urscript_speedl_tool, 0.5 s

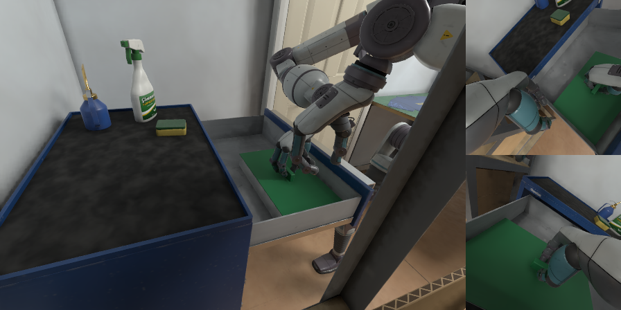R 205 428 597, -1 100 -3, -94 -2 -35, 14, tips 21 40 153, 29 75 154, 5 75 154. L 209 256 401, 34 94 1, 94 -34 -1, 30, tips 21 -33 153, 30 -84 154, 6 -83 155. Base. Camera 507, 3 53 85, 100 -5 0

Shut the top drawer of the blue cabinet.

speedl(in_tool([-0.023, 0.014, -0.145, -0.35, -0.05, 0.02]), a=5) # right
rq_move(202) # right
set_thumb([0.000, -0.011, 0.001]) # right
set_index([0.002, 0.012, 0.001]) # right
set_middle([0.000, 0.013, 0.000]) # right
speedl(in_tool([0.000, 0.000, 0.000, 0.00, 0.00, 0.00]), a=5) # left
rq_move(190) # left
set_thumb([0.000, 0.000, 0.000]) # left
set_index([0.000, 0.000, 0.000]) # left
set_middle([0.000, 0.000, 0.000]) # left
set_base([0.000, 0.000, 0.000])
